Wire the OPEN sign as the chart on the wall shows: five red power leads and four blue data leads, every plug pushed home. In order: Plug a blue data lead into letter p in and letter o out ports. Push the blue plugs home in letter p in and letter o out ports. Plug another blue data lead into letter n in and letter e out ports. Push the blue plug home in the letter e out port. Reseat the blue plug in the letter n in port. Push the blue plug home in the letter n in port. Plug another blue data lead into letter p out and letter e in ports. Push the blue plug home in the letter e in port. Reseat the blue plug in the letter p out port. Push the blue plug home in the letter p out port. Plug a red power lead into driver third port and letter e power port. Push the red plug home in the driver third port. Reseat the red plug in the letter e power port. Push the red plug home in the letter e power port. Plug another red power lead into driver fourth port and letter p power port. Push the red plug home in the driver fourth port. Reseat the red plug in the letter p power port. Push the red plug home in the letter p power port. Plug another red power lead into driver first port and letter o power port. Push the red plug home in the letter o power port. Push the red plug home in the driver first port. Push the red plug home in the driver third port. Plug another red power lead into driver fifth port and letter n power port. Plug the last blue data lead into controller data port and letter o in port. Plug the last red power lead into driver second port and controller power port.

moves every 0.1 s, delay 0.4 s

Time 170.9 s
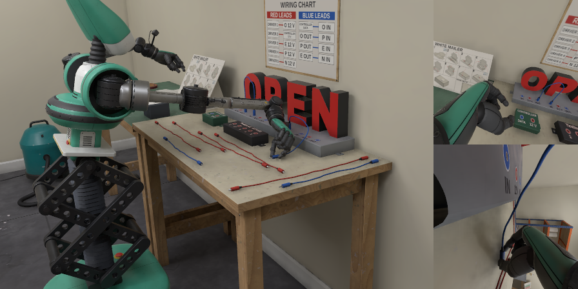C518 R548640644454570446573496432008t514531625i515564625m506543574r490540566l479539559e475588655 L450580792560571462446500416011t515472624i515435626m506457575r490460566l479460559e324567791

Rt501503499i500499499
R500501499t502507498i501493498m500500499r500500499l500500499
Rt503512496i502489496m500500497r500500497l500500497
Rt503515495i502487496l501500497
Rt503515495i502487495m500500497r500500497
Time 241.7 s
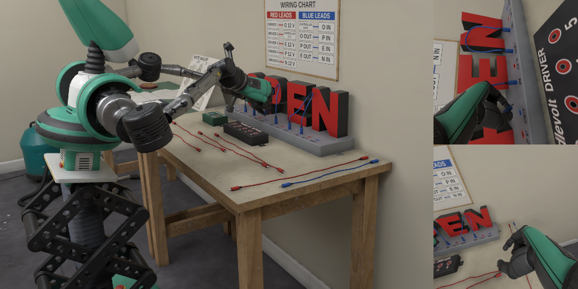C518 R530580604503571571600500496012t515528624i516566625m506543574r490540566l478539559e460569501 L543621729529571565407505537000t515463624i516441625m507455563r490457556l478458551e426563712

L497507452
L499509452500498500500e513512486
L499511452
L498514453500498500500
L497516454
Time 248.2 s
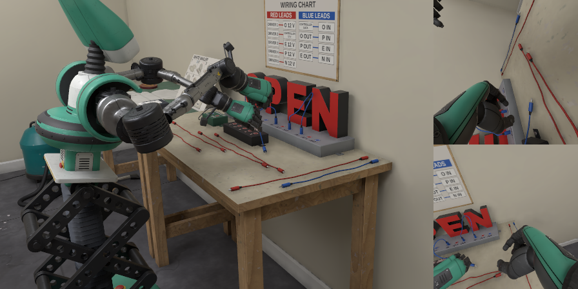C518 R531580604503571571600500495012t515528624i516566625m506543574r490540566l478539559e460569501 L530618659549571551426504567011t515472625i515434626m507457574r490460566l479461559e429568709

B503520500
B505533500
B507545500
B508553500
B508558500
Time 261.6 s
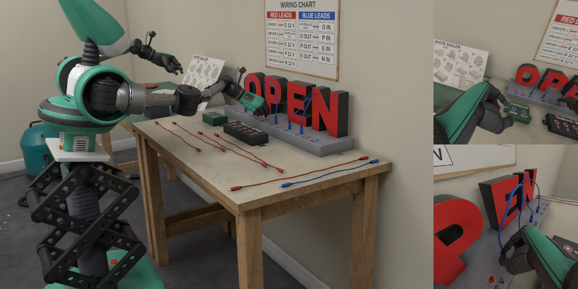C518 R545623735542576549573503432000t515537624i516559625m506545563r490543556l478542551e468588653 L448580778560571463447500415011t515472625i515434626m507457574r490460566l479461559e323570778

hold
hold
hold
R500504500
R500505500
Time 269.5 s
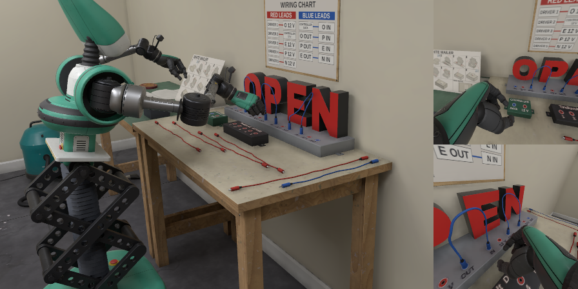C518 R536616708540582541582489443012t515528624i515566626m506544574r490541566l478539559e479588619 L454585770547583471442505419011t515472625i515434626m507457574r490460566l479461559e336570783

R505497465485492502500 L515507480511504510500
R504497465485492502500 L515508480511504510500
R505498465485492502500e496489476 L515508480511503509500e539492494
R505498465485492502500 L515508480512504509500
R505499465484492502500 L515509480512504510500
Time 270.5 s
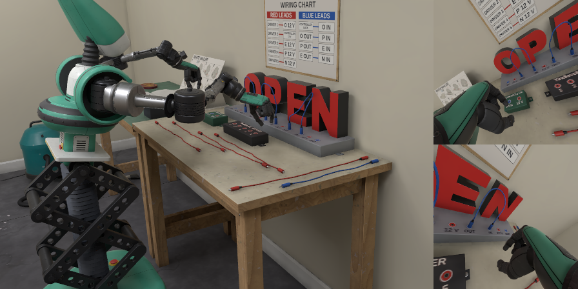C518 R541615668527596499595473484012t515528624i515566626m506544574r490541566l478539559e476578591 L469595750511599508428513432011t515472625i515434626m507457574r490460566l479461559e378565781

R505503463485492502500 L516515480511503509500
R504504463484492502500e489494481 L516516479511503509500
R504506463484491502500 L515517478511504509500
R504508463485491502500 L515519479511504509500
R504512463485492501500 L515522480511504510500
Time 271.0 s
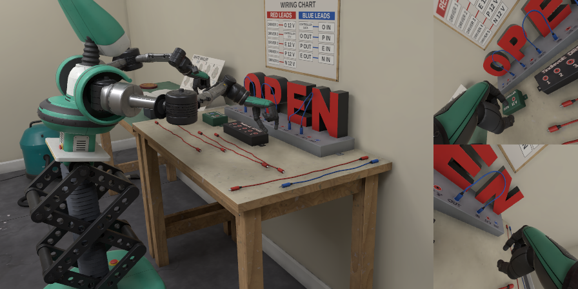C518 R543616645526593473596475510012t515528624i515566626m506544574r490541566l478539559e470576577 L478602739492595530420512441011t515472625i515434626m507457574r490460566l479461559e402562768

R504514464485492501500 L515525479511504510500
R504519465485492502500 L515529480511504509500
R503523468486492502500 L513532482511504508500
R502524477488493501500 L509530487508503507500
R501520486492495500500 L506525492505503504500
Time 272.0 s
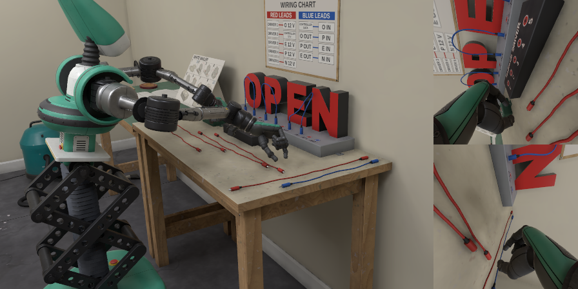C518 R547631611534572440590494544012t515528624i515566626m506544574r490541566l478539559e459577563 L491626721471572563411504454011t515472625i515434626m507457574r490460566l479461559e424571737

hold
L500500500
R500500500
R499504500 L500503499
R497512500499500500500 L499509498e500513499
R497516500 L499516498e499522499
R499515501 L500520499e498523498
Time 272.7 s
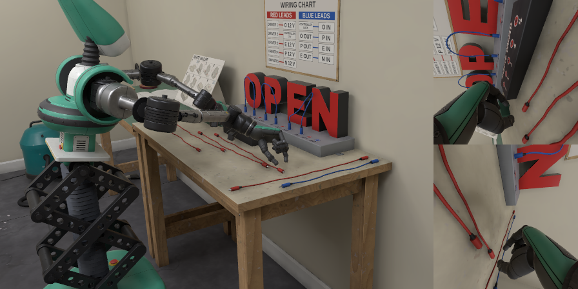C518 R547633610535571439589495545012t515528624i515566626m506544574r490541566l478539559e459577563 L491629721471571564411504455011t515472625i515434626m507457574r490460566l479461559e424574736

R500510501 L500519499e498520497
R499506500 L500515499e498516498
R499503499 L499510500e498512499
L500506500e498509500
L500503500e499506500
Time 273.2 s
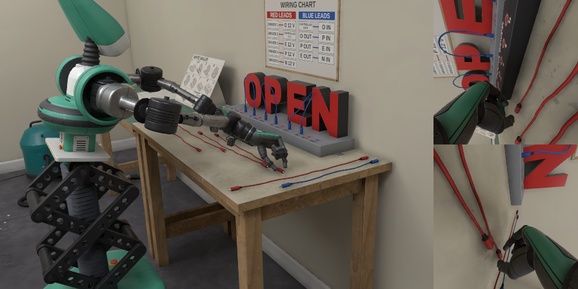C518 R546639610535570438589496545012t515528624i515566626m506544574r490541566l478539559e460578564 L491635720470571564411504454011t515472625i515434626m507457574r490460566l479461559e424582736

hold
Rt503499501 L500502501
hold
Lt503500500
Rt502504500i501494500 Lt502495500i500506500
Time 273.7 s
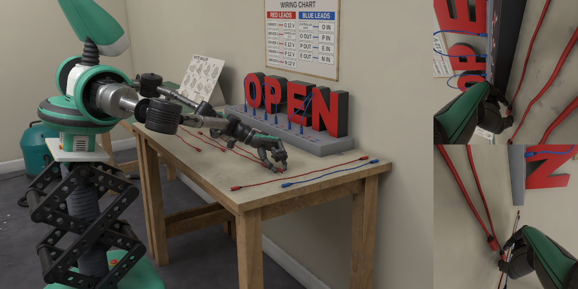C518 R546640611535570438589495545011t513529624i515566626m506544574r490541566l478539559e460579565 L491640720471571564411504454011t513471624i515434626m507457574r490460566l479461559e423588735

R501502499t502505500 Li501506500e498504501
Ri501494500 Lt502494500i501507500
R501502500500500501500t502505500i501494500 Lt502494500i501508500
R500502500t501505500i500493500 Lt502494500
Rt501505500i501492500 Lt501494500i501509499
Rt501501500i501492499 Lt501498499
Rt502506498i502491497r500500499 Lt502493497i502512496m500500499r500500499
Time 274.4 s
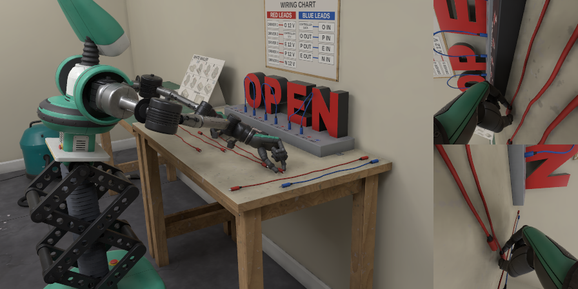C518 R546640610535570438589495545006t514532625i516561626m506544574r490541566l478539559e460579565 L491640720471571564411505455005t513468625i515438626m507457574r490460566l479461559e422589735

Rt502511496i502486495m500500497r500500497l501500498 Lt503488496i503517494m500500497r500500497l500500497
Rt503516494i503483493 Lt503484495i504519493
Rm500500497r500500497l501501497 L499502500i503518493m500500497r500500497
Rt502515495i503482493m500500497r500500497 Li503519493m500500497r500500497l501499498
Rm500500497l501500498 Lm500500497l501499498
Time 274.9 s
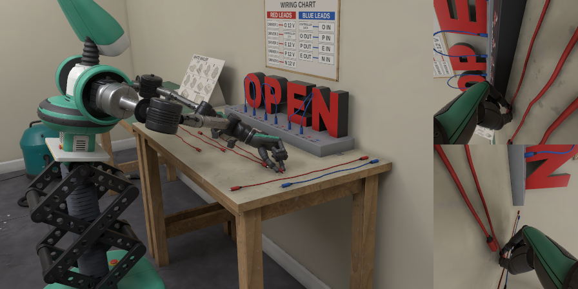C518 R546640611535570438589496545001t514535625i516558627m506544574r490541566l478539559e460579565 L491640720471571565411505455001t514465625i515442627m506457574r490460566l479461559e422589735

R500503499m500500497r500500497l500500498 Lm500500497r500500497l501499498e499506500
L500503500m500500497r500500497l500500498
Rm500500497r500500497l500500498
Lm500500497r500499498l500500498
Rm500500497r500501497l500501498
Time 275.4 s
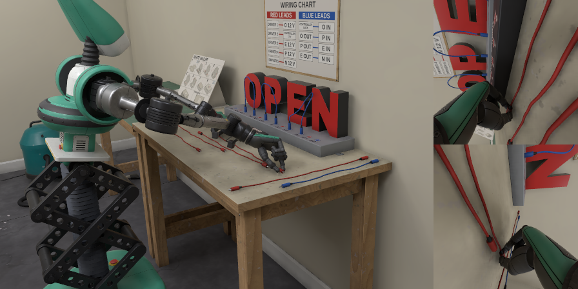C518 R546640611535570438589496545000t514536624i516558626m507544569r490541562l479540556e460579565 L491640720471571565411505455000t514464624i516443627m507457569r490460561l479460555e422589735

hold
R499497500502501500500m500501498l500501498 L500497500498500500500m500499498r500499499l500499499
R498487501506503500500 L499486500495499497500
R498473504510505499500t502513496i503484494m500501498r499501499l500501499 L500473500493497494500t502487496i503516495m500499498r499499499l500499499
R495463509513507497500t501508498i502489497 L499464500490496492500t501491497i501511496r499499499
R493461512515508497500t501507498i501490497m500499500 L499462500489496490500t501493498i501510497m500500501
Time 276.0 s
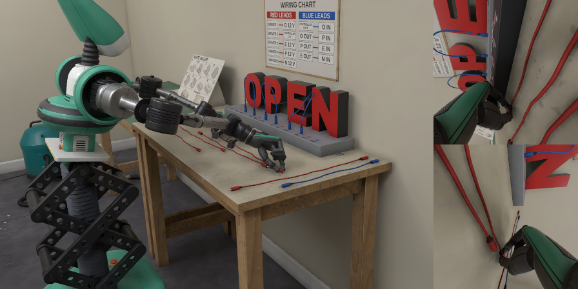C518 R547640611535570438589496545000t514536624i516558626m507544565r490541557l478541552e460579565 L491640721471571565411505454000t514464624i516443627m507456565r490459558l479460552e422590735

R493464514516508497500t501508498i501491497m500499502r500501501l501499501 L500463500488496490500t502491497r500499500l500500501
R494467515516508497500 L502467500488496490500t502489496i502511496m500500501
R494469517516508497500r500500501 L502469500489496490500t502491497i502509497e495489513
R493470518516508497500r500500501l500500501 L501470500489496490500t501491498m500500501r500500501e495483514
R493472520516507497500e503493503 L501471500488496490500i501509497e494482514
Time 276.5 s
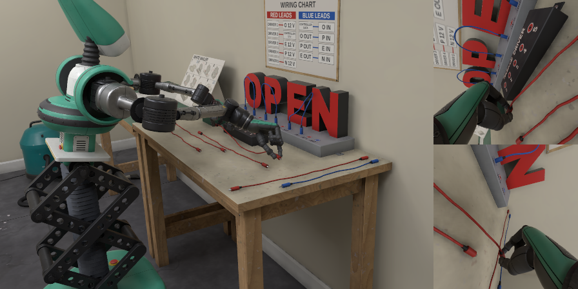C518 R544624615532582452593483532001t514535625i516557626m507545563r490542556l478542551e457575561 L491624720479584550415509449001t514465625i516443627m507455563r490458556l478458551e420585744

R493473521517507497500 L501473500488496490500e493483514
R493474521516508497500 L502475500489496490500e493483513
R494476522516508498500 L502476500489497490500e492484513
R495478524516508498500 L503476500488497490500e492488511
R495478526516508497500 L503478500488496490500e493495509
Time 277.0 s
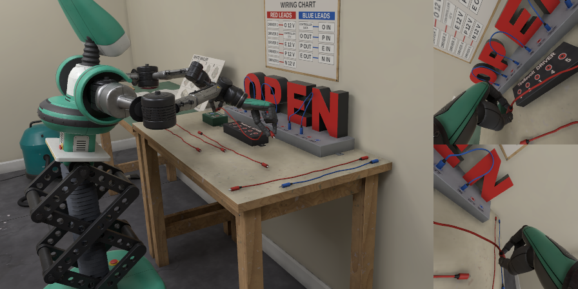C518 R541610625531591472595471513001t514535625i516557626m507544565r490542558l478541552e458573562 L493610719492595531420512441001t514465625i516443626m507455565r490458557l478458552e417579750

R496480527516507497500 L503480500488496490500
R497482528516507497500 L504481501488496490500
R498483530516508497500 L505482501488496490500
R499485531516508497500 L506484501488496490500
R501486533516508497500 L506486501488496490500
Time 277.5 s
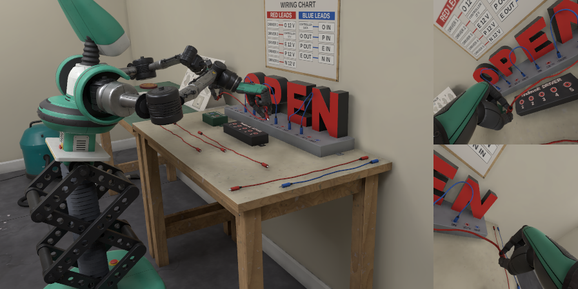C518 R538597638534594496593466489001t514535625i516557626m507544565r490542558l478541552e462571566 L495597718509599510427513433001t514465625i516443626m507455565r490458558l478458552e413572756

R502488534516508497500t502511497i502490497 L506488501489496490500
R503490536516507496500t502510497i502491497e514499526 L507490501489497490500
R505493538516507496500t502512497i502489497r500500499e513499527 L508492501488497489500
R507496540517508497500t502513496i502487496m500501499l500500499 L509495502488496489500
R510501542517508497500t502514496i502486495r500501498 L511501502489496489500
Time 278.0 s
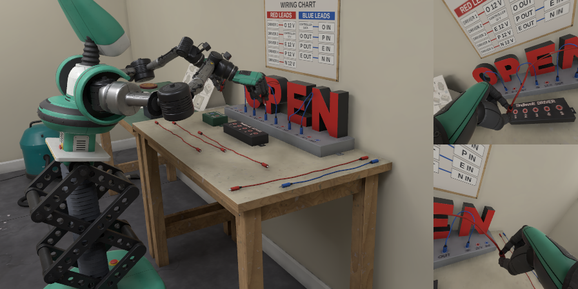C518 R537588656540590519588468466001t514535625i516557626m507544565r490542558l478541552e469571576 L498587717528595488435510425001t514465625i516443626m507455565r490458558l478458552e410575760

R513507543516507496500t502515495i502484494l500501499 L512507503489496490500
R516514542514506497500t502516494i502483493m500500499 L512516503489497491500
R517524539512506497500e506512536 L512527504491497492500
R516534531509505498500e503514529 L510537503493498494500t501490497l501501500
R513541522506503498500i503484494e500518520 L507545502495499496500
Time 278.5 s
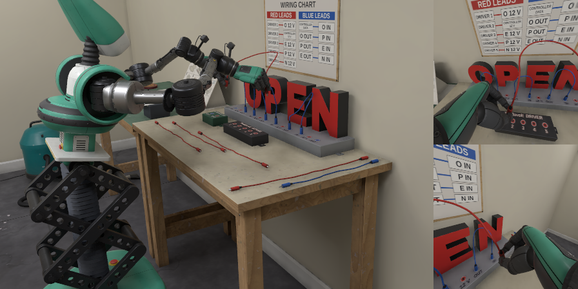C518 R542585678549578538580477444000t515536625i517557627m507545564r490543557l478541552e477572593 L504584718547583472441506419001t514465625i516443626m507455565r490458558l478458552e407581762

R508539512504501499500e498517512 L504543501498499497500
R503532505502500499500e498513505 L501535500t501491497
R501521501 L500523499
R500513499t502512497i502488496 L500514500499500500500
R500505499t501508498i500492498 L500506500
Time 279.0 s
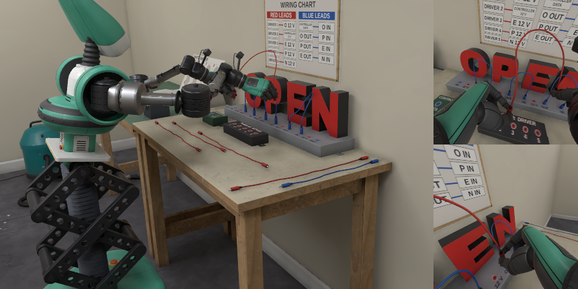C518 R551599697557567547573486433000t514535624i516556626m507545563r490543556l478542551e480580611 L511600719558572462445500416001t514465625i516443626m507455565r490458558l478459552e403594763

Rm500500501r500499501l501499501
Ri501491497
Rm500499502
hold
hold
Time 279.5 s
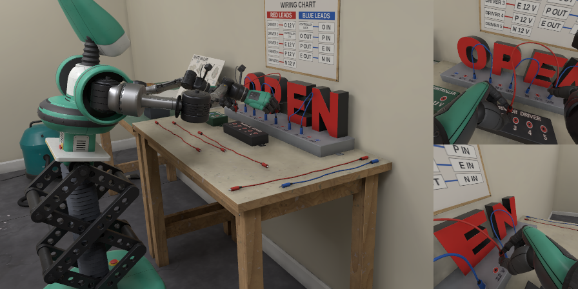C518 R552610699557566549572487432001t515535625i517557627m507545563r490543556l478542551e479584612 L511612719559571461446500416001t514465625i516443626m507455565r490458558l479459552e400599763

hold
hold
hold
hold
R501501501500500501500 L501501500
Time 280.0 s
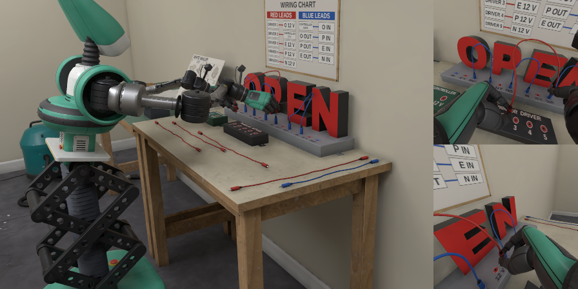C518 R552610698557566548573487432001t514535625i516557626m507544565r490542557l478541552e479584612 L511612719559571462446500416001t514465625i516443626m507455565r490458558l479459552e400599763

R506506506502500504500 L508506496
R512512512503500508500 L515512491501500501500
R515520515503500510500 L518521490
R515524514503500509500t502510497i501490497 L518525491500500501500t501490497
R509522509502500506500t502512496i501488496m500501499 L512523493t501488497i502511497m500500499
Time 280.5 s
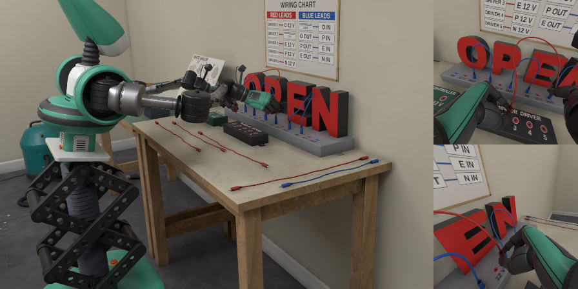C518 R553610699557567549573488432001t514535625i516557626m507544565r490542557l478541552e479584612 L512612719559571462446500416001t514465625i516443626m507455565r490458558l479459552e400599763

R503515504501500503500t502513496i502487496m500501498r500501499l500501499 L505516497t501487496i502513496r500499499l500499499
R500508501t502511496i502488496 L500509499t501489497i502511497m500500498
R499504500t501508498i501491497 L499504500t501492497i501510497m500500499
Rm500499501l501500501 L500501500m500500501
Rr500499501l501499501 Lr500501501l500501501
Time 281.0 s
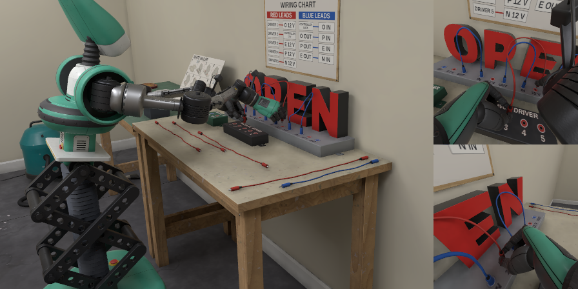C518 R559621705547571552573502432000t515536625i516557626m507545565r490542557l478541552e478587622 L520623715558572462446499416001t514464625i516443627m507455564r490458558l479459552e406603755

hold
hold
R501501500499500498500 L499501499
R502503500498500497500 L499503499501500499500
R501504500499500498500 L500504499
R500504499 L500504500
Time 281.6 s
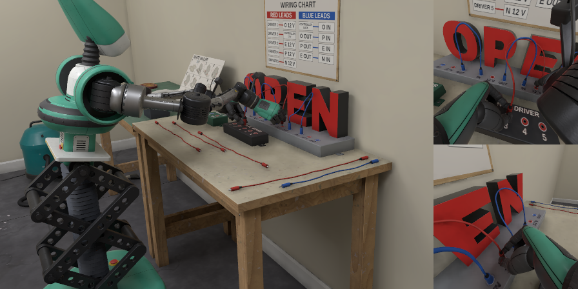C518 R559623705546571552573502432001t515535625i516557626m507544564r490542557l479541552e478588623 L520625714558572462446499416001t514465624i516443627m507455565r490458558l478459552e405604754

R500505499e500498500 L500504500
R500505500t500510497m500500501e500498501 L500505500
Rt500512496i502490497m500501500 Lt501490497i502511496
Rt500513496i502488496m500501499r500501499 Lt501488497i502512496m500500499r500499499l501499499
Rt500514495i502486495l500501499 Lt500487496i502514495
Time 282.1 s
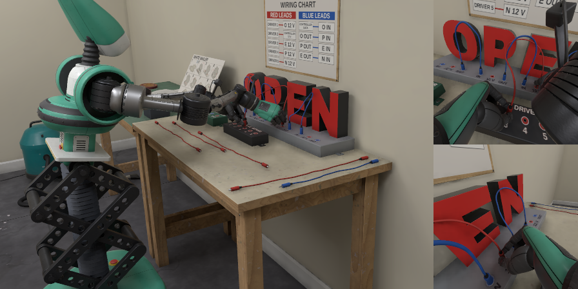C518 R560624705548571552573499432001t515535625i516557626m507544564r490542557l479541552e478589623 L520627714559572462446500416001t514465624i516443627m507455565r490458558l478459552e405605754

Rt500515495i502484494 Lt501485496i503515495m500500498r500499498
Rt500516494i503483494m500500499 L500503500t501483495i503517494
R501504500r499500499 L500504499
R501505501 L500505499t500485494
R500506501 L500506499
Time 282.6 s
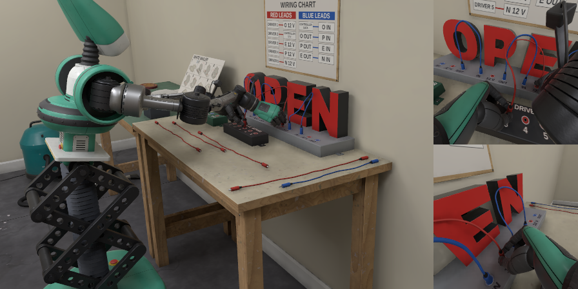C518 R559625705549571552573499432000t516536625i516557626m507545564r490543557l479541552e478588623 L520627714559571462446501416000t515465624i516443626m507455564r490457557l478458552e405605754

R499507500 L499507500
R499507499
R500506499 L500506501e500499502
R501506500 L501506501e501498501
R502506501 L502506500
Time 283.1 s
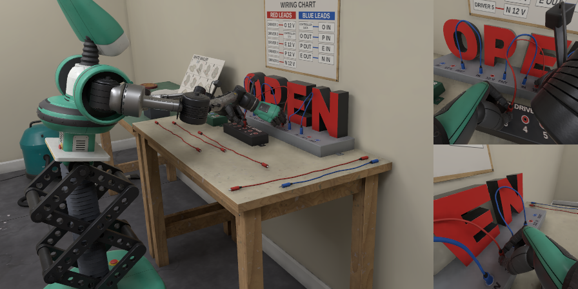C518 R560625706549570552573499432000t516536624i516557626m507545563r490543556l478542551e478589623 L520627714559571462446501416000t515464624i516443627m507455563r490457556l479458551e405605754

hold
Rt499515495i503482493 L501505499
R500505501
hold
hold
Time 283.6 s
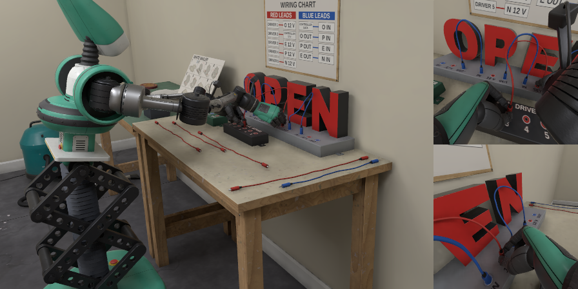C518 R559625705549570552573499432000t516537624i516557626m507545563r489543556l478542551e478589623 L520628714559571462446501416000t515464624i516443627m507455563r490457556l479458551e405605755

R500502501t499512496i502487495 L500502499t500489497i502514496
R500500500t500504499i501496499 L500500500t500496499i501505499
Rt500499500i500501500 L500500500t500501500i500499500
R500499500i500501500
R500496500t500498500i499501500 L500497500t500501500i499498500
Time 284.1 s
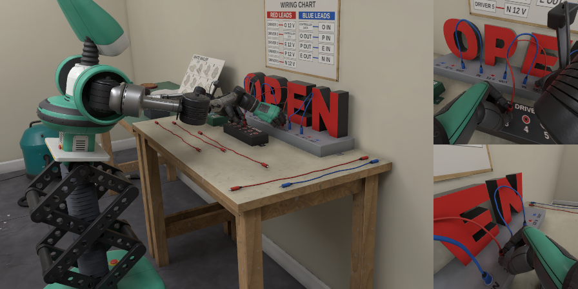C518 R559625705549570552573499432000t516536624i516557626m507545563r489543556l478542551e478589623 L520628714559571463446501416000t515464624i516443627m507455563r490457556l479458551e405605755

R501493500t500498500i499502500 L500492500t500502500i499498500
R501491500t500495499i499507499m500500502r500499501l500499501 L500489500499500499500t500506500i499494499m500500502r500501501l500501501
R500490500501500500500t500495500i500505499m500501504r500500503l500500503 L499489500t500506500r500500503l500502504
R500493500t500497500i500503499m500499505r500499504l500499504 L499493500t501503500i500497499m500501507r500501504l500501503
R500497500t499500500m499498507r501497505l501497504 L500496500t500499500m500501504r500503504l500501506
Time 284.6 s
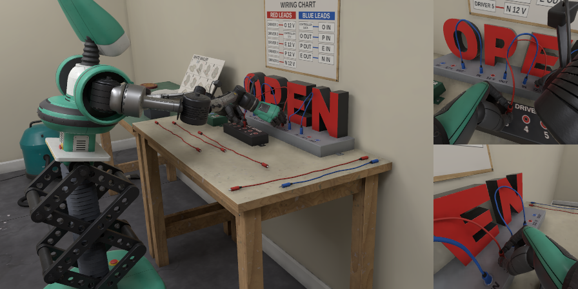C518 R559625705548571551573499432004t516534625i516559627m507545563r489543556l478542551e478589623 L520627714559572462446500416003t515466624i516441627m507455563r490457556l479458551e405604755

R500499500t500501500r500498506l501498505 Lm499501507r500503504
R500499500m500499505 Lt500499500m499500505r500502504l501501504
Rm500500502r500501503 Lm500500505r500500502
Rm500500502r500500502l500500502 Lr500500502
R500500500t500503500i500498500 Lt500498500i500505499r500499502l500500501
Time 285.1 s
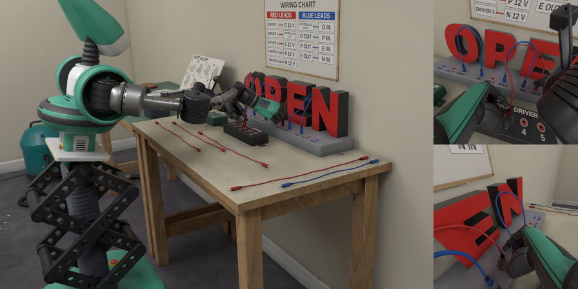C518 R560621705548570552573500432010t515529624i516564625m506544570r490540561l478539556e478587622 L520623714559571462446500416009t515470624i515436626m507456568r490460561l478460556e405603755

R501500501500500501500t500505500i500495500 L502500499t500496500i500507500
R501501503 L503500498t500496500
R501500502t499504500i500495500 L502500499t500496500i501505500
Rt500504500i501495500 Lt500496500i501507500
Rt500504500i501495500 Lt500496500
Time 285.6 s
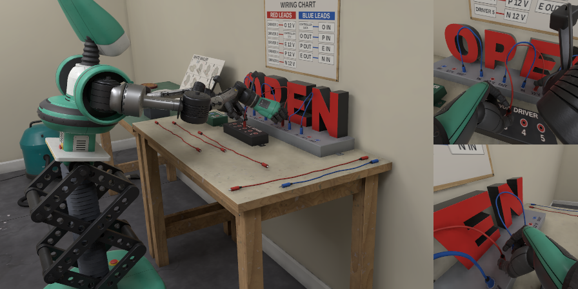C518 R560621705548571552573500432007t515531624i516563625m506543574r490540566l478539560e478587622 L520623714559571462446500416006t515469624i515438625m507457574r490460565l479461560e405603755

Rt500505500i501495500 Lt500496500i500501499
Rt500501499i500498499 Lt500496499i501507498l500500499
Rt501506497i501493497m500500499r500500499l501500499 Lt501490496i502510496m500500497r500500498l500500497
Rt501512495i502488495m500500497r500500497l501500497 Lt501488496i502512496r500500497l501500497
Rt501515495i502485494 Lt501489497m500500497
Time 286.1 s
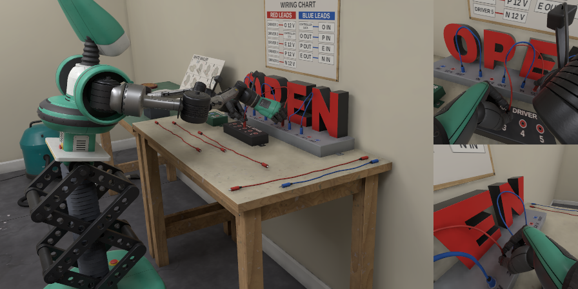C518 R560621706548571552574500432000t515537625i516556626m506543574r490540566l478539560e478587623 L521623714559571462446500416000t515464625i516446626m507456574r490460566l479461560e406603755

Rt501515495m500500497r500500497l501500497 Lt500488497m500500497r500500497l501499497
Rm500500497r500500497l501501497 Lt501487497m500500497r500500497
Rt502515495i503485494m500500497 Lm500500497
R500500500m500500497r500500497l500500498 Lm500500497r500500497l500500498
R499501501t502516494i503484493m500500497r500501497l500500498 L500501500
